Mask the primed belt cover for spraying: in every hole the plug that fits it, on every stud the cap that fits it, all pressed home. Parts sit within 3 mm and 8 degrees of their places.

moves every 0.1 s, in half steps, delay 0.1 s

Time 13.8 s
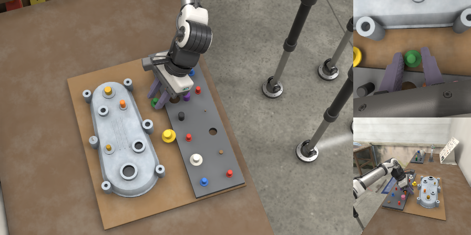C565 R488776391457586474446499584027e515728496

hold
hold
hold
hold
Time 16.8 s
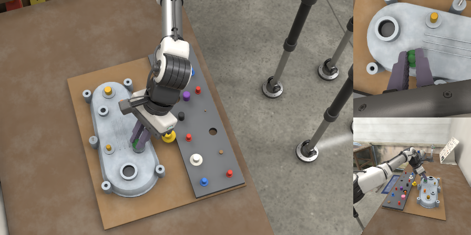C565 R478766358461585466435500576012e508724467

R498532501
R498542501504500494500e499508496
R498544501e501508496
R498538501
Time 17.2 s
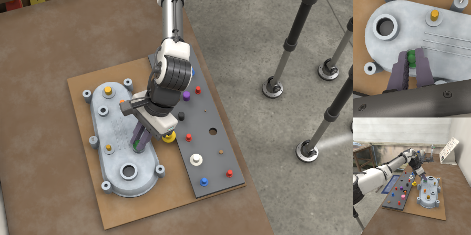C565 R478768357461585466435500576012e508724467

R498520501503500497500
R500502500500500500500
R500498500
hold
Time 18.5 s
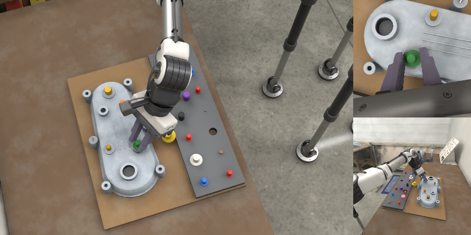C565 R478767358461586466435500576024e508723467

R521464514499500498500
R543466528501498496509
R566486539503496489500
R576508546505496484510e504498539
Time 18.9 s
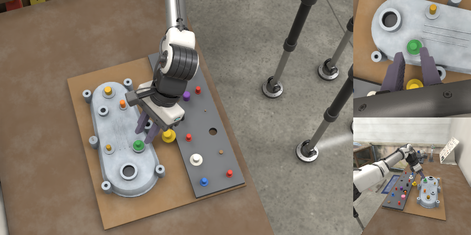C565 R486760362464587466434502575024e509721472

R573526543505496484500
R561532537504498486500
R542532526
R525524517501500496500
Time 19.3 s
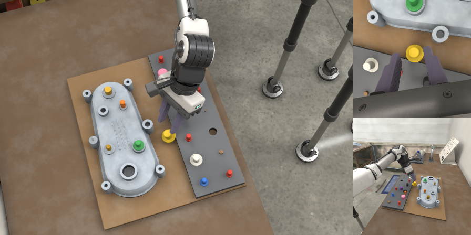C565 R498766370473590467433507574034e510723478

R511512509
R505504503
hold
hold
R489510491
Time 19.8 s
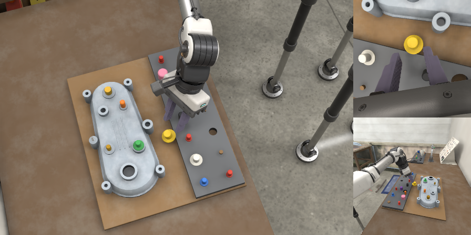C565 R500767371474591467433507574034e510724479

R478522484498500501500
R479534482496500501500
R485538486
R493532492
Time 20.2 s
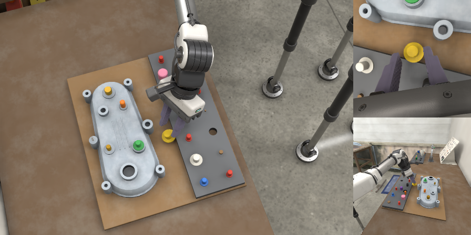C565 R497772368473590466433508574034e510728477

R496522495
hold
hold
R500500500
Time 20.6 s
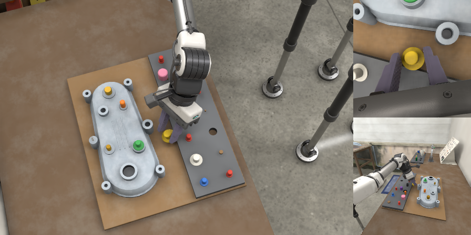C565 R496776367473590466433508574034e510730477

R500500500500500500466
hold
hold
hold
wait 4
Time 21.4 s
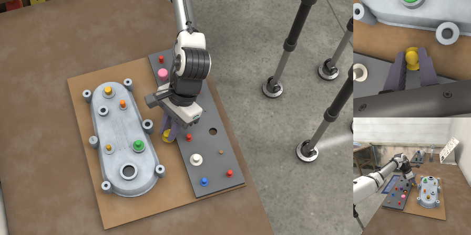C565 R496776367473590466433508574017e510730477

hold
hold
R497486499
R495468497
R487444487499500503500e497464491
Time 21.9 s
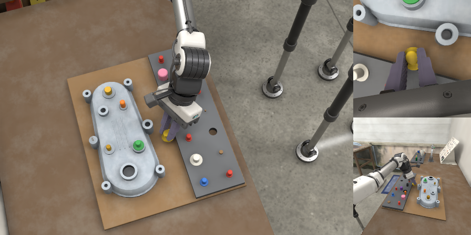C565 R495773367473590466433508574016e509728477

R477432474498498507500
R458434449494498515500
R440452427492498521500
R436472420492498521500
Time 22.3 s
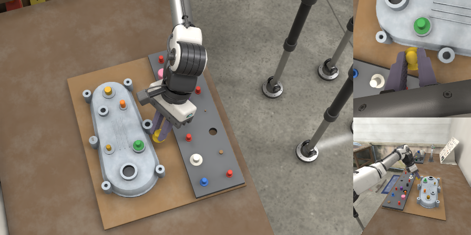C565 R487761358466586463432504573016e508722469

R441488429496498518500
R457498447496500512500
R472504465
R486504484
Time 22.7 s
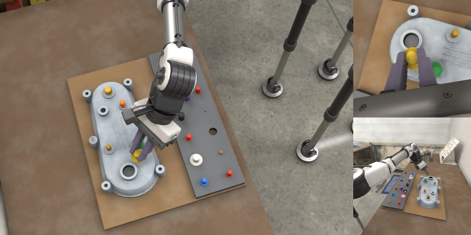C565 R478760346459582461431500572016e508721459

hold
hold
hold
R491504492
R482506483e501496485
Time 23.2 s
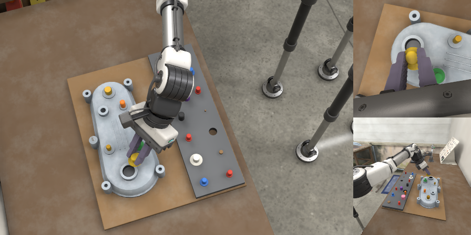C565 R477760346458582460431500572016e508722458

R478510478
R480512479498498501500
R487516487
R494516494
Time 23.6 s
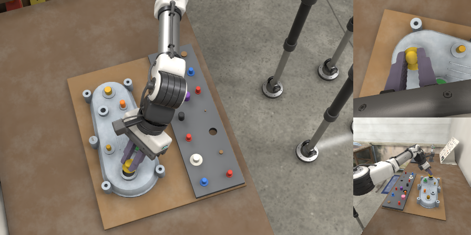C565 R473763342459582460431500572016e508723454

R499516498
R500518500
R500524500502500499500
R500528500
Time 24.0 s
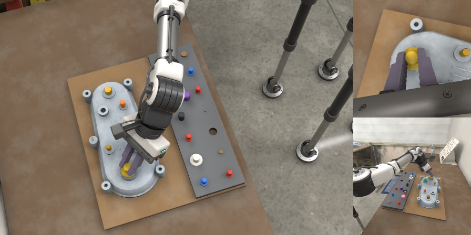C565 R473766341459582460430500572017e508725454

R500532500503500497500
R498542501504500494500
R498544501
R498540501
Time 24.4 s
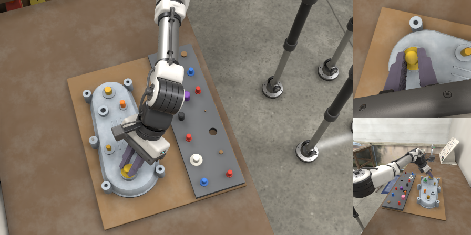C565 R473767341459582460430500572018e509725454

R500522500503502497500
R500504500502502499500
R500500500
R500500500500500500500
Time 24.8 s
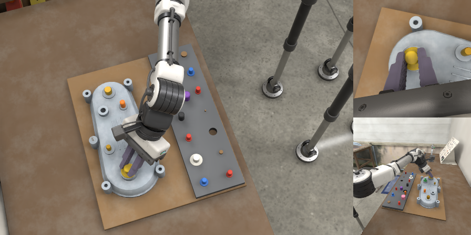C565 R473767341458582460431500572018e508725454

hold
hold
R500500500500500500512
hold
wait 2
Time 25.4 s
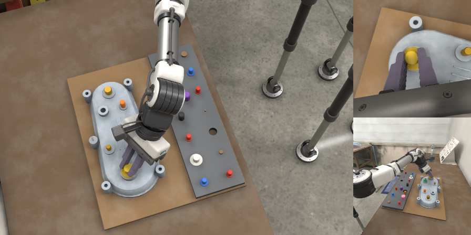C565 R473767341458582460431500572018e508725454

hold
hold
R501496502
R501486502
R506472504
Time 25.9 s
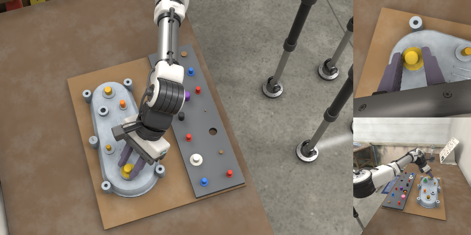C565 R473767341458582460431500572030e508725454

R525466517
R549468534502498499500e498476532
R567480550503498497500e499478547
R577492555503496497497e500484551
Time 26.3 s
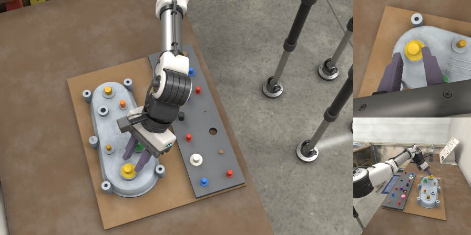C565 R479760346459582460430500572030e508721460

R583506559505496496500e501494554
R585508558505496496500
R585514560506496494500
R582518557506494494500
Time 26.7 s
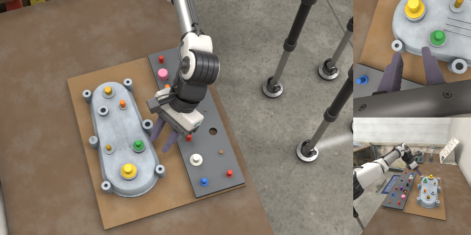C565 R496760357461584461429500570027e509720471

R572524552
R561526543503498497500
R544526530
R528520520
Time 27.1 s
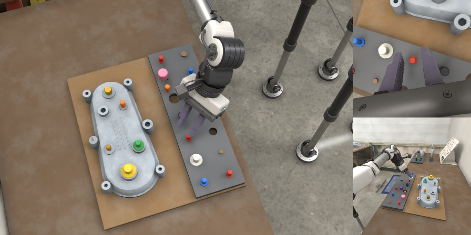C565 R510764367465585462427500568027e509722477

R514512510
hold
hold
hold
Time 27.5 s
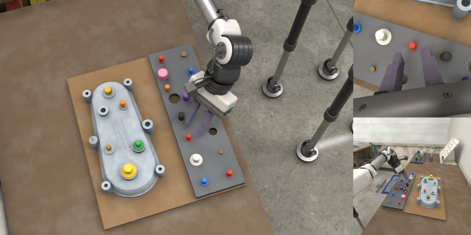C565 R513767369465586462427500568027e510723478

hold
R491510490
R484522482
R481534481
R484538484e499512490
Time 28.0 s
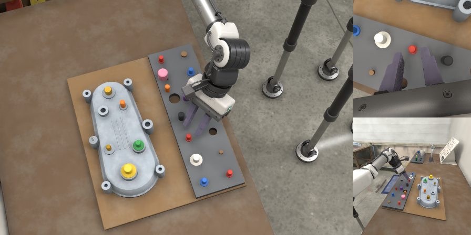C565 R511769367465586462427500568027e509725476

R491530490
R494520496
hold
R499504498
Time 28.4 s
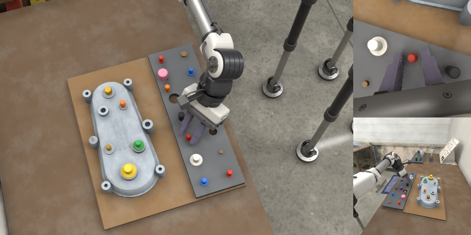C565 R509775365465586462427500568027e509727475

hold
R500500500500500500474
hold
R500500500
hold
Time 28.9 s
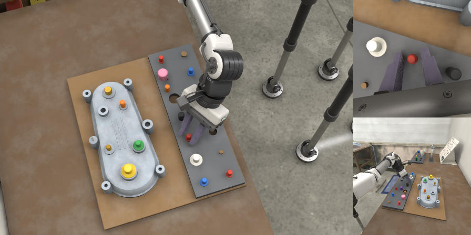C565 R509775365465586462427500568016e509727475

hold
hold
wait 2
R500488500
R500474500
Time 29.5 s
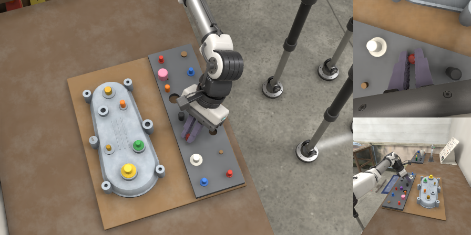C565 R509775365465586462427500568010e509726475

R496452493
R488440483500498500500
R470446459
R455464441
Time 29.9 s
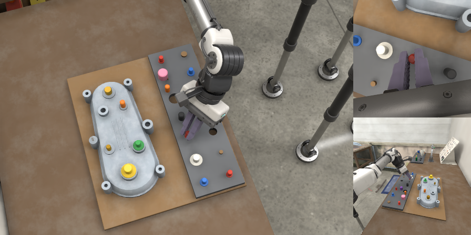C565 R507765362465586462426500568010e509721471

R451482434
R455494441498498501500
R467502456
R478504471
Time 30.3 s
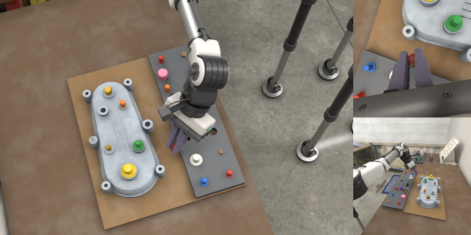C565 R497762350466586462426500567010e508721461

R489504487
hold
R500500500
hold
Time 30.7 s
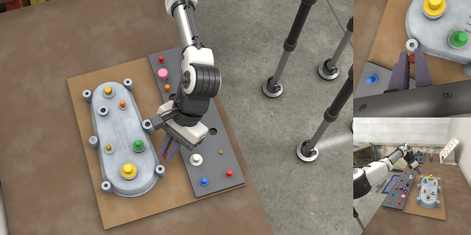C565 R495763348466586462426500567010e508721460

R499500498
R492502490
R484504482
R480510477e501496478
R480514479
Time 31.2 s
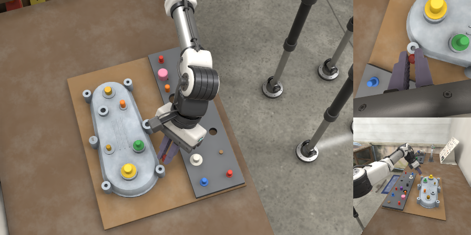C565 R493763345466586462426500567010e508721457

R487514485
R494516494500502500500
R497518499
R500518500
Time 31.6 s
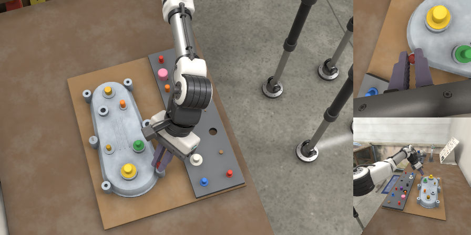C565 R491767343465586462426500567010e508723455

R500522500
R500528500502500499500
R498532501503500497500
R498542501506500494500
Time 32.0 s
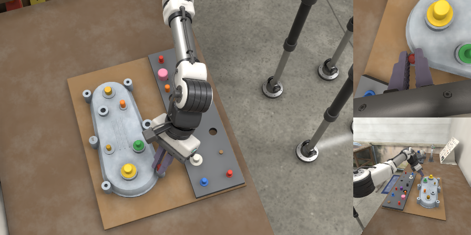C565 R491769343465585462426500567010e508724455

R498544501
R498538501505500496500
R498522501504500499500
R498504501502500499500
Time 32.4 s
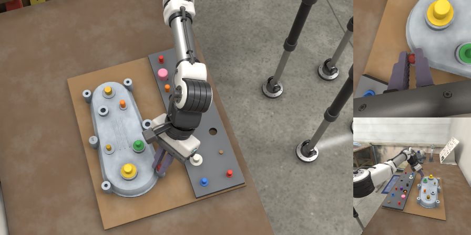C565 R491770343465586462426500567011e508725455

R498500501500500500500
hold
hold
R498500501500500500511
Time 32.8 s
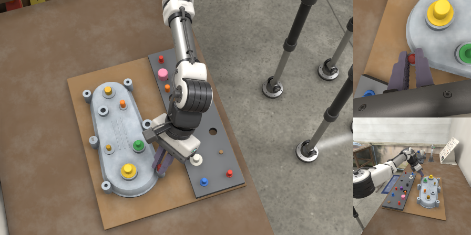C565 R491770343465586462426500567011e508725455

hold
hold
hold
R502496499
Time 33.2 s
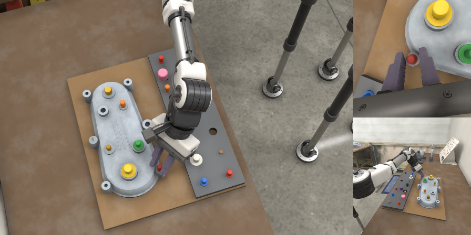C565 R491770343465586462426500567022e508725455

R502484499
R508470499
R532462500500498500500
R562466496502494499504e501476496
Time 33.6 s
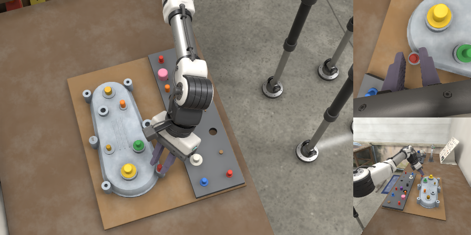C565 R493765343466586461426500567022e508722455

R587482495500486500500e502478493
R601500494500480500500e501492496
R597518495500480500500
R582518494500484500500
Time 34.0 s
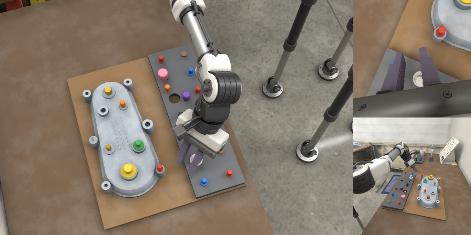C565 R512763341470585457418500558026e509720454

R558522498502490499500
R535516499
R516510499
hold
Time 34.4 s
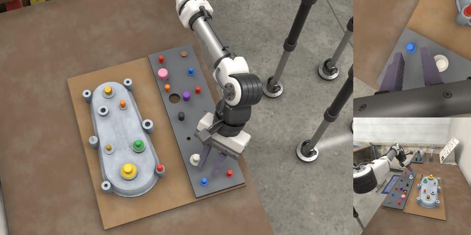C565 R521766341472586457416500554026e509722452

hold
hold
R492512490
R487524481
R486536477
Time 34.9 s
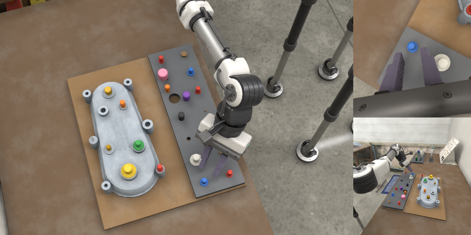C565 R520768340472586457416500554026e509723450

R490538482
R492532488
R496520493
R497508497
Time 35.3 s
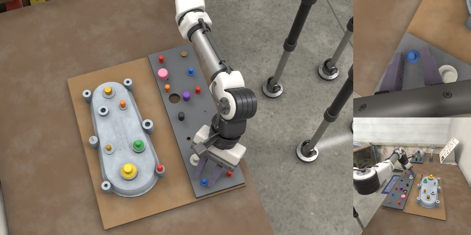C565 R518775336472586457416500554026e509727448

R500504500
hold
R500500500500500500474
R500500500
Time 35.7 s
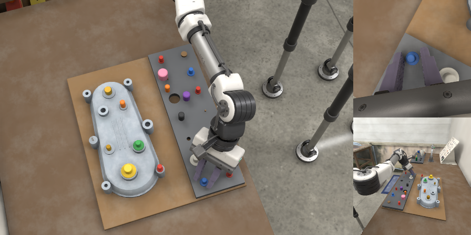C565 R518775336472586457416500554026e509727448

hold
hold
hold
hold
hold
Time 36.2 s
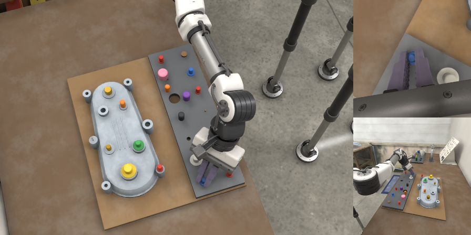C565 R518775336472586457416500554010e509727448

hold
R500486500
R499470503
R489454516500502500500
R474446536500504500500
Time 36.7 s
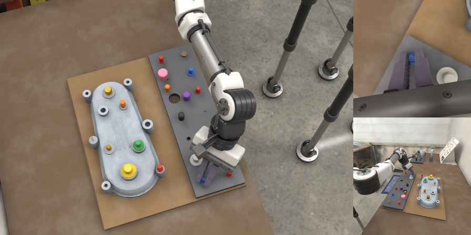C565 R518772337472586457416500554010e509725449

R456454559500512500500e494472559
R443468576500518500500e495476575
R433482585500526500500
R433490590500528500500
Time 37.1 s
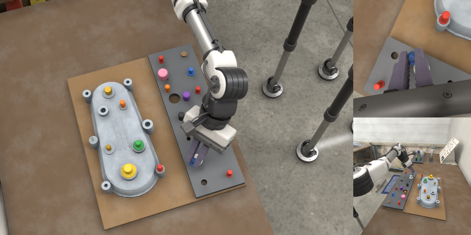C565 R508763349468586459421500562010e508720463

R433496590500530500500
R434500587500528500500
R440502579502522499500
R449504568502514499500e511496558
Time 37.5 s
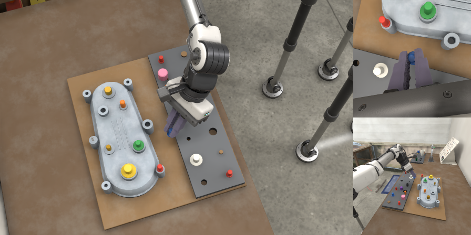C565 R495762367461585466435500576010e510721478

R464504550
R475504533501504502500
R488502515
hold
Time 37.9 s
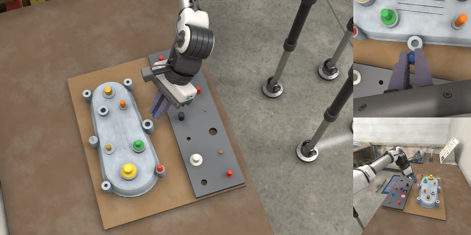C565 R488763377459586469439500579010e511721485

R500500500
hold
R499502498
R491502490
R482504483499498498500
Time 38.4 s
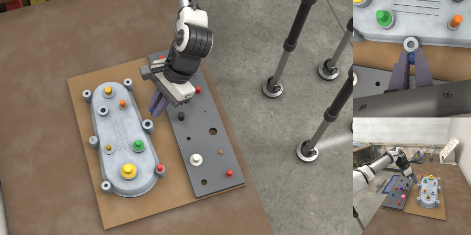C565 R488763377459586469439500580010e511721484

R477508480
R477512482
R485512486498500501500
R494512494
